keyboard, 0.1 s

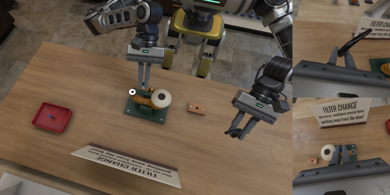R -7 501 280, -8 74 -67, -99 0 12, 8. L 277 521 120, -36 68 -64, -87 0 49, 22. Camera 679, 1 91 41, 100 -1 0

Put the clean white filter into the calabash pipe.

R> a9 f10 w1 e1 x1 L> x21
